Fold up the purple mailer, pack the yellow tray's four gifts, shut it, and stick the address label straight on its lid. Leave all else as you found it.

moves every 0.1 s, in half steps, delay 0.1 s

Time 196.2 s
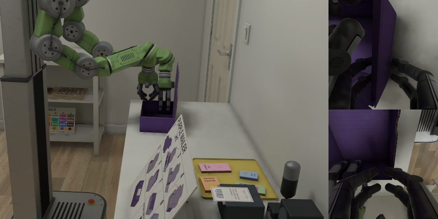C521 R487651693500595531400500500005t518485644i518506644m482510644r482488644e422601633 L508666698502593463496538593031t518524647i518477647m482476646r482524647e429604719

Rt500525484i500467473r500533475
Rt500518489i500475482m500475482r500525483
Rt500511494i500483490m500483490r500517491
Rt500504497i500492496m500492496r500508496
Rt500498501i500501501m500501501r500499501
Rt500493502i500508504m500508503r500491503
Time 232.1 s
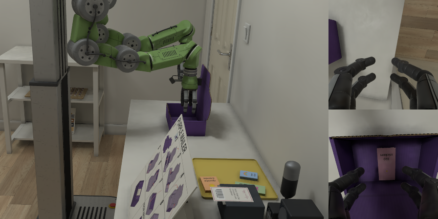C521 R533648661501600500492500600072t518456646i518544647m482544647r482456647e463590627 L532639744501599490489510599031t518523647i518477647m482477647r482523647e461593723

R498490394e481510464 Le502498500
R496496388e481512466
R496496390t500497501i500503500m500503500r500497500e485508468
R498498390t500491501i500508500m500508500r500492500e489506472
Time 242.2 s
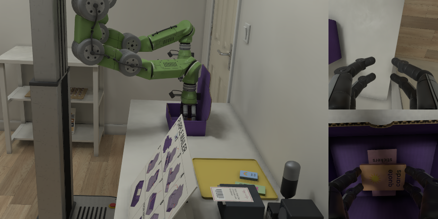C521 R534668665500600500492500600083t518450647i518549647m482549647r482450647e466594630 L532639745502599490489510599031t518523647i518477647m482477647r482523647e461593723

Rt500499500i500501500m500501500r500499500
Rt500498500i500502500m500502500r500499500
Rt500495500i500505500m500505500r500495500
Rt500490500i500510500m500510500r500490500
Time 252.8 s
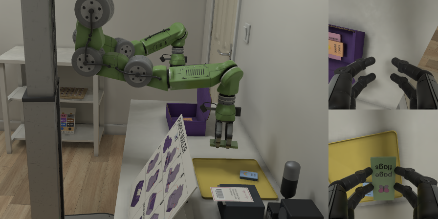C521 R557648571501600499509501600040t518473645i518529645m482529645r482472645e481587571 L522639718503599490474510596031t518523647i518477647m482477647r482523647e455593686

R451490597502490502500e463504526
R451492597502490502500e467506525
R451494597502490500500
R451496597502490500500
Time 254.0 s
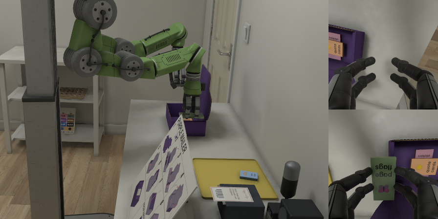C521 R534646634500600499492501600040t518473645i518529645m482529645r482472645e469588589 L522639718503599490474510596031t518523647i518477647m482477647r482523647e455593686

R490504606
R492504606
R492502606
R494500580
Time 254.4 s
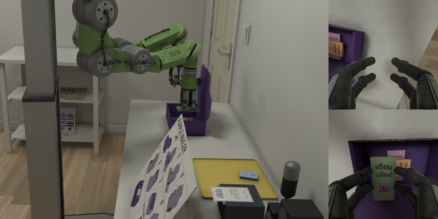C521 R532648657500600499492501600040t518473645i518529645m482529645r482472645e475584602 L522639718503599490474510596031t518523647i518477647m482477647r482523647e455593686

R496500538
hold
R499498496
hold
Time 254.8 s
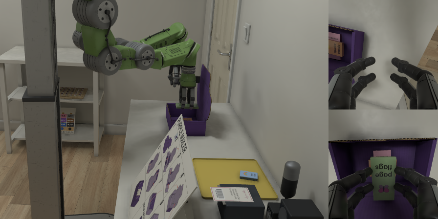C521 R532648665500600500492500600040t518473645i518529645m482529645r482472645e478582609 L522639718503599490474510596031t518523647i518477647m482477647r482523647e455593686

hold
hold
hold
R499498496
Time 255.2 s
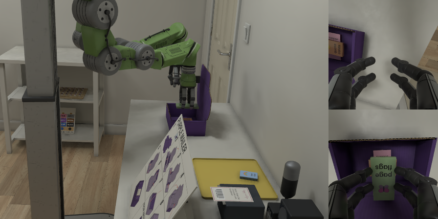C521 R532648665500600500492500600040t518473645i518529645m482529645r482472645e478582609 L522639718503599490474510596031t518523647i518477647m482477647r482523647e455593686

hold
Rt500531487
hold
hold
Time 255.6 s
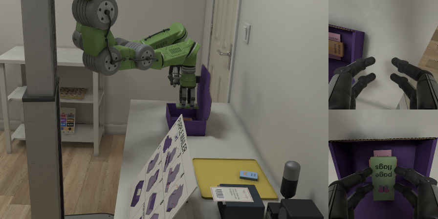C521 R532648665500600500492500600040t518473645i518529645m482529645r482472645e478582609 L522639718503599490474510596031t518523647i518477647m482477647r482523647e455593686

R498534498
R498568498
R496574497
R498562498
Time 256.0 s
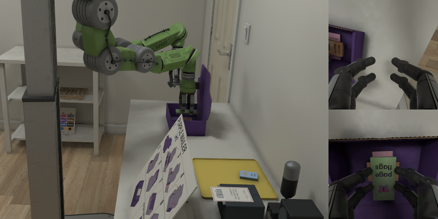C521 R532657665500600500492500600040t518473645i518529645m482529645r482472645e478585609 L522639718503599490474510596031t518523647i518477647m482477647r482523647e455593686

R498544498
R496528497t500524491i500463484m500463484r500535485
R496514497t500508498i500486497m500486497r500513497
Rt500499500i500500501m500500501r500500501
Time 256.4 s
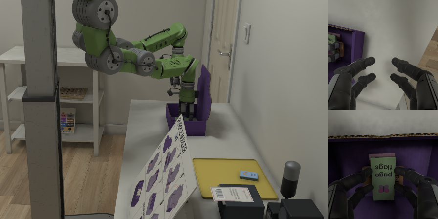C521 R532665665500600500492500600040t518472645i518529645m482529645r482472645e479588610 L522639718503599490474510596031t518523647i518477647m482477647r482523647e455593686

Rt500499500i500501500m500501500r500499500
Rt500499500i500502500m500502500
Ri500502500m500502500r500499500
Rt500496500i500506500m500505500r500495500
Rt500490501i500511501m500511501r500489501
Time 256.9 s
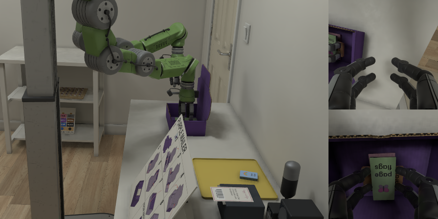C521 R532665665501600500492500600046t518469645i518531645m482531646r482469645e479589610 L522639718503599490474510596031t518523647i518477647m482477647r482523647e455593686

Rt500489501i500513501m500513501r500487501
Ri500512501m500512501r500487501
Ri500509500m500509500r500490500
Rt500501500i500506501m500505500r500493501
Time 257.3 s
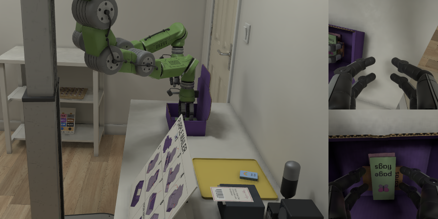C521 R532665665501600501492500600067t518458646i518542646m482542646r482460646e479589610 L522639718503599490474510596031t518523647i518477647m482477647r482523647e455593686

Rt500501500i500502501m500498500
Rt500503500i500497500m500495500r500502501
Rt500507499i500488499m500489499r500513499
Rt500508499i500487499m500488499r500516499
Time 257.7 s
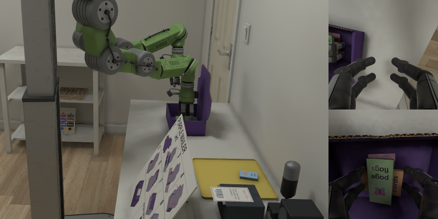C521 R532666665501600500492500600072t518459646i518547647m482545647r482454647e479589610 L522639718503599490474510596031t518523647i518477647m482477647r482523647e455593686

R498492498t500509499i500486499m500487499r500517498
R498454498m500491500r500511499
R499414494t500495501i500503501m500503501r500495501
R500408478t500490501i500509501m500509501r500488501
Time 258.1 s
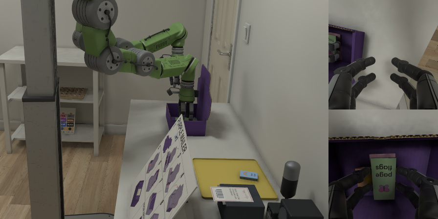C521 R531662665500600500492500600047t518469645i518532646m482532646r482471645e478588609 L522639718503599490474510596031t518523647i518477647m482477647r482523647e455593686

R499426457r500489501
R500452429
R502474405
R502492391
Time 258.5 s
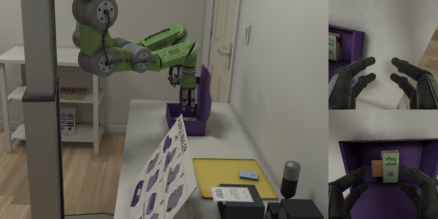C521 R532647657501600501492499600065t518459646i518541647m482540647r482460647e475584603 L522639718503599490474510596031t518523647i518477647m482477647r482523647e455593686

R505496387498500502500
R509498388
R515498389m500501500
R524500393498502500500
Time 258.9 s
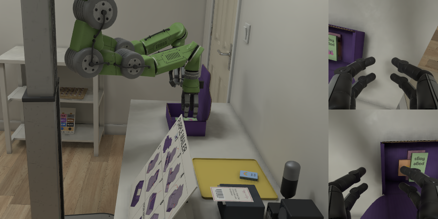C521 R533645634500600501492499600066t518459646i518541647m482541647r482459647e469586590 L522639718503599490474510596031t518523647i518477647m482477647r482523647e455593687

R534500396498506500500
R545500400498508500500
R555500404498510500500
R561502407498510500500
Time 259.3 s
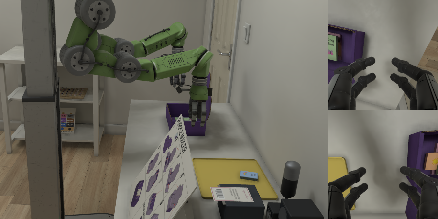C521 R540646612500600501496499600066t518459646i518541647m482541647r482459647e468587583 L522639718503599490474510596031t518523647i518477647m482477647r482523647e455593687

R562502407498510500500
R562504407498510500500
R564504408498512498500
R564504409500512498500
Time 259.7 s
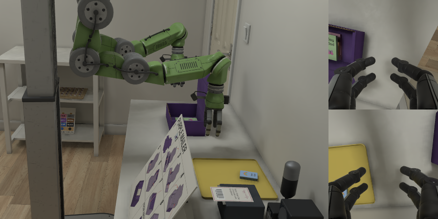C521 R553647592499600500503500600066t518459646i518541647m482541647r482459647e478587579 L522639718503599490474510596031t518523647i518477647m482477647r482523647e455593686

R564506409500510498500
R564508409498510498500
R566510410498510498500
R564510409498510498500
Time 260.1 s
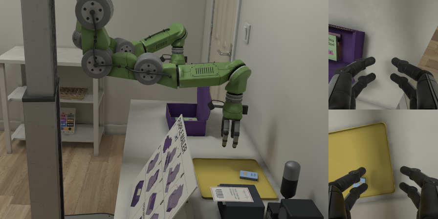C521 R567648573499600501511499599066t518459646i518541647m482541647r482459647e490585572 L522639718503599490474510596031t518523647i518477647m482477647r482523647e455593686

R562514411498510498500
R553528426498508498500
R540540446499506496500
R521530471
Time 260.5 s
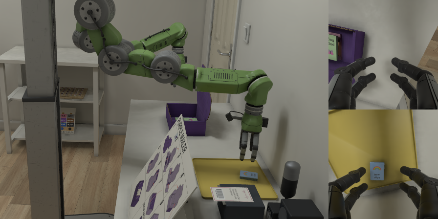C521 R580653555498600501517500598066t518459646i518541647m482541647r482459647e505580564 L522639718503599490474510596031t518523647i518477647m482477647r482523647e455593686

R506510491
hold
hold
hold
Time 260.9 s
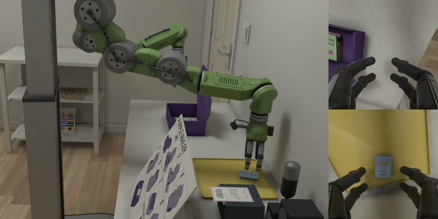C521 R583657551500600500519500598066t518459646i518541647m482541647r482459647e508580562 L522639718503599490474510596031t518523647i518477647m482477647r482523647e455593686

hold
hold
R498498502
hold
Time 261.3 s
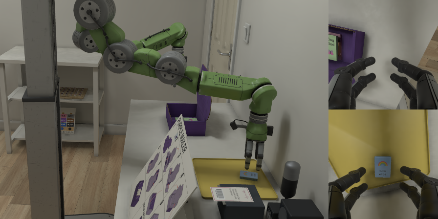C521 R583657551500600500519500598066t518459646i518541647m482541647r482459647e507580562 L522639718503599490474510596031t518523647i518477647m482477647r482523647e455593686

hold
hold
R494534499500508500500e510496500
R492568497500514500500
R492568497
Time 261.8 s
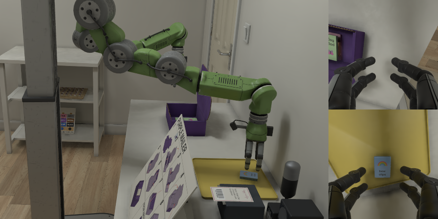C521 R583659551500600500521500598066t518459646i518541647m482541647r482459647e508580562 L522639718503599490474510596031t518523647i518477647m482477647r482523647e455593686

R496546499
R498524500
hold
R494504501
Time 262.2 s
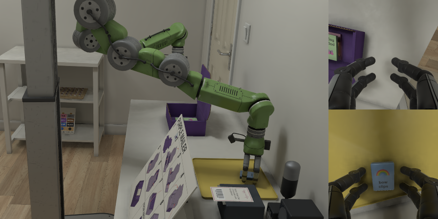C521 R583670551500600500525500597066t518459646i518541646m482541646r482459646e510581562 L522639718503599490474510596031t518523647i518477647m482477647r482523647e455593686

Rt500503500i500497500m500497500r500503500
Rt500508500i500492500m500492500r500509500
Rt500512500i500488500m500488500r500512500
Rt500512500i500488500m500488500r500512500
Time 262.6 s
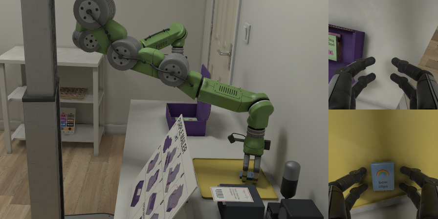C521 R583670551501600500525500597062t518462646i518540646m482539647r482461646e510582562 L522639718503599490474510596031t518523647i518477647m482477647r482523647e455593686

Rt500512500i500488500m500488500r500512500
Rt500505500i500489500m500494500r500510500
Rt500501500i500498500m500498500r500501500
Rt500514495i500479494m500479493r500519494
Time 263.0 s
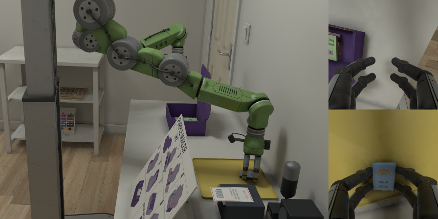C521 R583670551501600500525500597041t518473647i518531647m482529647r482471647e510582562 L522639718503599490474510596031t518523647i518477647m482477647r482523647e455593686

Rt500528488i500461483m500461482r500537483
Rt500536482i500451473m500451472r500548473
hold
Ri500452474
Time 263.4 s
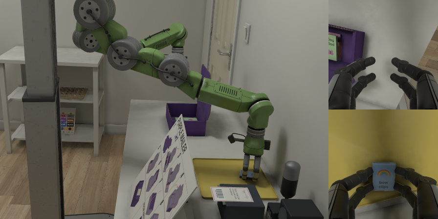C521 R583670551501600500525500597038t519475646i518529646m482527646r482473646e510582562 L522639718503599490474510596031t518523647i518477647m482477647r482523647e455593686

Rt500534483
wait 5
R494496499
R493460503
R490418509
R477412530500496500500e462494518
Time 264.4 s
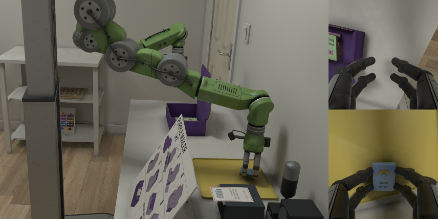C521 R582665551501600500525500597038t519475646i518529646m482528646r482474646e509582562 L523639718503599490474510596031t518523647i518477647m482477647r482523647e455593686

R456434553500492502500e453508528 Le502498500
R443456575500488502500
R437470587500486502500
R434476590500486502500
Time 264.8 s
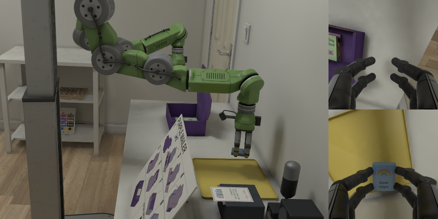C521 R573652563501600499518500598038t519475646i518529646m482527646r482474646e497583568 L522639718503599490474510596031t518523647i518477647m482477647r482523647e455593686

R434476592502486502500
R432480592502486502500
R432484592502486502500
R429486593502486502500
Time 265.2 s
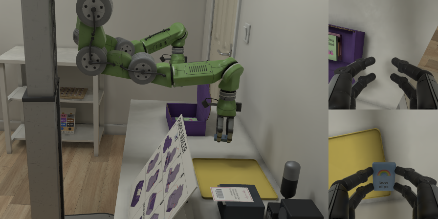C521 R560648583501600499508501600038t519475646i518529646m482527646r482474646e483585575 L522639718503599490474510596031t518523647i518477647m482477647r482523647e455593686

R431488594502488502500
R432492592502488502500
R433496594502488502500
R439498597502488502500e472510522
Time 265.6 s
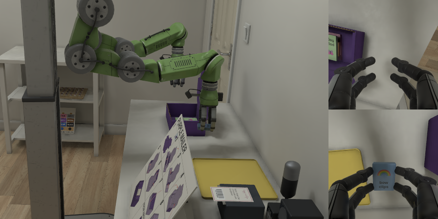C521 R546646602501600500499500600038t519475646i518529646m482527646r482474646e472586580 L522639718503599490474510596031t518523647i518477647m482477647r482523647e455593686

R445498598502488502500e484510524
R456500602e497502530
R468500604500496500500e510494538
R482502608e523494546 Le502498500
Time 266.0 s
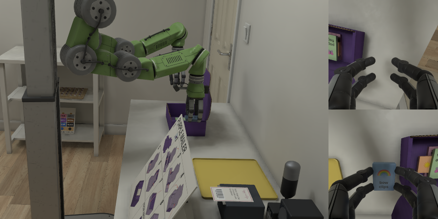C521 R536646624501600499493501600038t519475646i518529646m482527646r482474646e468587585 L522639718503599490474510596031t518523647i518477647m482477647r482523647e455593686

R489504612
R495504613
R497504613
R497502613
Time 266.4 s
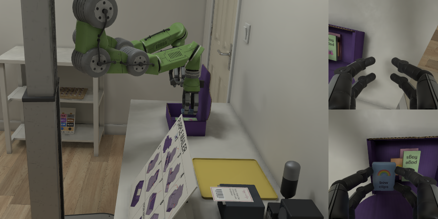C521 R534647647500600498492502600038t519475646i518529646m482527646r482474646e473585597 L522639718503599490474510596031t518523647i518477647m482477647r482523647e455593686

R496502605
R497500566
R498498524
hold
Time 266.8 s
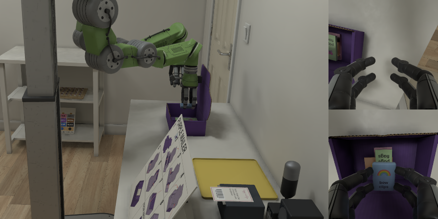C521 R534648666500600498492502600038t519475646i518529646m482528646r482474646e480580610 L522639718503599490474510596031t518523647i518477647m482477647r482523647e455593686

hold
R499498496502500500500
hold
R498516498
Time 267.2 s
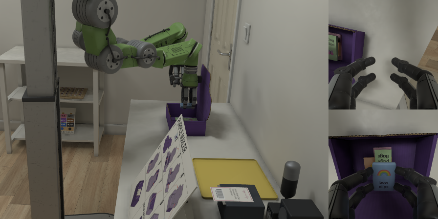C521 R534648665500600500492500600038t519475646i518529646m482528646r482474646e480580610 L522639718503599490474510596031t518523647i518477647m482477647r482523647e455593686

R498546498
R498562498
R498558498
R498542498
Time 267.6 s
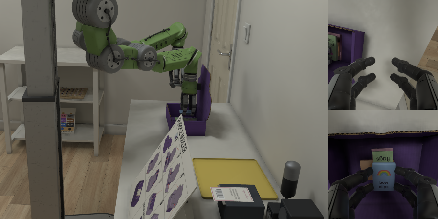C521 R534658665500600499492501600038t519475646i518529646m482528646r482474646e480583610 L522639718503599490474510596031t518523647i518477647m482477647r482523647e455593686

R498530498
R498516498t500518494i500473491m500473491r500526491
R498506498t500501500i500499500m500499500r500501500
R496504497500498500500t500499500i500501500m500501500r500499500
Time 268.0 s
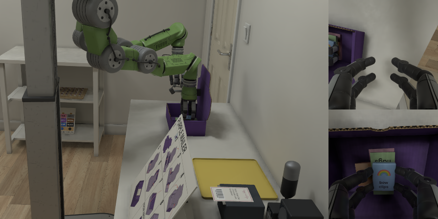C521 R534663665500600500492500600039t519475646i518529646m482528646r482473646e481586611 L522639718503599490474510596031t518523647i518477647m482477647r482523647e455593686

Rt500499500i500501500m500501500r500499500
Rt500499500i500501500m500501500r500499500
Rt500498500i500502500m500502500r500499500
Rt500490500i500508500m500508500r500492500
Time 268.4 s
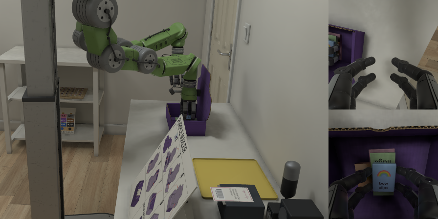C521 R534664665500600500492500600044t519472646i518532646m482530646r482470646e481586611 L522639718503599490474510596031t518523647i518477647m482477647r482523647e455593686

Rt500487500i500509500m500509500r500490500
Rt500490500i500506500m500506500r500493500
Rt500497500i500501500
Rt500501500
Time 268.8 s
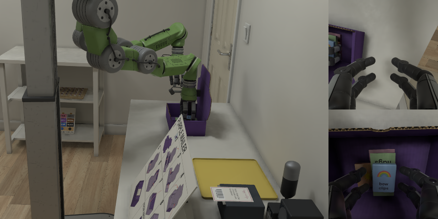C521 R534664665500600500492500600062t519461646i518539646m482538646r482462646e481586611 L522639718503599490474510596031t518523647i518477647m482477647r482523647e455593686

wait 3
R499474496
R499430496
R498408486502496498500t500505500i500495500m500494500r500506500
R496418465504490499500t500511500i500489500m500489500r500511500
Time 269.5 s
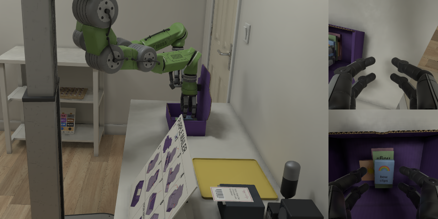C521 R534654665501600500491500600061t519461646i518539646m482538646r482462646e480584610 L522639718503599490474510596031t518523647i518477647m482477647r482523647e455593686

R494440442508482499500t500512500i500488500m500488500r500512500 L498494489498508498500t500501500i500499500m500499500r500501500
R495458422513474498500t500504500i500496500m500497500r500503500 L500486476493522495500
R495470410513468496500t500509498i500486497m500486497r500514497 L500478465491532492500
R494476404513466494500t500502500i500498500m500498500r500502500 L500478464490534490500
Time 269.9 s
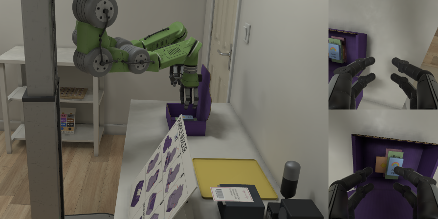C521 R533643653502600508476493597040t519472646i518529646m482528646r482472646e474584599 L523637715504599486485514598032t518524647i518476647m482476647r482524647e455592686

R496478404514466492500i500498500m500497500r500502500 L500478464490534490500
R498478406514466492500t500514496i500481494m500481494r500519494 L500480465490536490500
R503476411514466492500t500501501i500500501m500501501r500499501 L500480465490536488500
R507474414512466492500t500507499i500490498m500491498r500509498 L500480465490534486500e493486495
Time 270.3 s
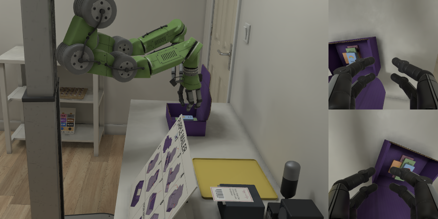C521 R533638633505598520452485587017t519483644i518515643m482514644r482485643e464587585 L523633707507597478512521597032t518524647i518476647m482476647r482524647e453591685

R509474414511466494500t500493502i500510503m500511503r500490503e487498482 L500480464490534486500e491484494
R510474417513466496500t500495501i500507502m500507502r500493502 L500478464490534486500
R514474419513466494500m500508502 L500482465490534486500
R517470422513468494500e517518483 L502478466491532484500e495486495
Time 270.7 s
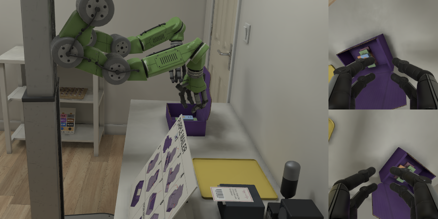C521 R535632616503595531432480570029t519477646i518522646m482522646r482478646e459588577 L523629700510595469538525589032t518524647i518476647m482476647r482524647e451589684

R519470424513468494500 L500480465491532484500
R519470424514468492500 L500480465491532482500
R519470424516468491500 L500478465491532482500
R519472426516468491500 L498478465491532482500
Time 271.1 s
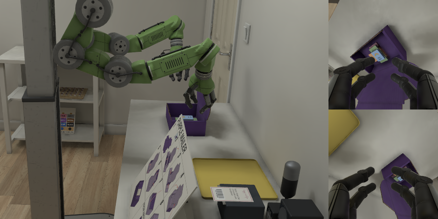C521 R539626600500591541416478549031t519476647i518524647m482524647r482477647e463589573 L524624692513591460561524575032t518524647i518476647m482476647r482524647e450587682

R514478442512476492500 L498484473494526485500
R505488470505488497500 L498492487
L498498498
R498498502498500500500 L498498502498500500500
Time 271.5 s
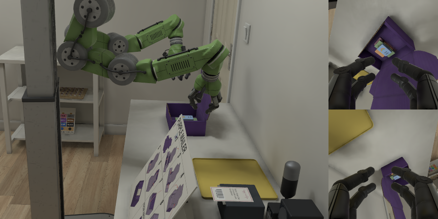C521 R541622590498588548409479535031t519476647i518524647m482524647r482477647e468585570 L524622688514588456573521565032t518524647i518476647m482476647r482524647e449587682

hold
hold
B498503499
B494513495
